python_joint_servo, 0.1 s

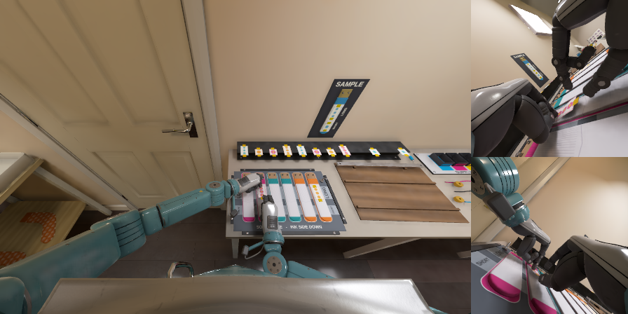R joints 3 26 -67 97 97 70 -68, 375 -111 39, 77 0 -64, 64 -12 76, 5, tips 15 32 124, 16 61 125, 6 44 74. L joints 36 11 -72 66 -30 5 65, 459 -107 20, 30 -51 -81, -40 70 -59, 0, tips 21 -44 80, 18 -45 124, 6 -44 75. Torso joints 424. Base. Head 0 50. Camera 111 0 627, 64 0 -77, 0 -100 0
right.servo_j([0.050, 0.450, -1.170, 1.692, 1.701, 1.224, -1.189])
right.gripper.move(0.005)
right.move_thumb(0.015, 0.032, 0.124)
right.move_index(0.016, 0.061, 0.125)
right.move_middle(0.006, 0.044, 0.074)
left.servo_j([0.627, 0.195, -1.256, 1.151, -0.521, 0.092, 1.136])
left.gripper.move(0.000)
left.move_thumb(0.021, -0.044, 0.080)
left.move_index(0.018, -0.045, 0.124)
left.move_middle(0.006, -0.044, 0.075)
torso.move(0.424)
base.move(0.000, 0.000, 0.000)
head.move(0.001, 0.872)

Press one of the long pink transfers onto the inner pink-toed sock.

right.servo_j([0.051, 0.451, -1.170, 1.693, 1.701, 1.224, -1.189])
right.move_thumb(0.016, 0.032, 0.124)
right.move_index(0.015, 0.062, 0.126)
left.servo_j([0.652, 0.211, -1.294, 1.182, -0.506, 0.058, 1.158])
left.move_index(0.019, -0.038, 0.120)
left.move_middle(0.006, -0.044, 0.074)
head.move(0.000, 0.871)
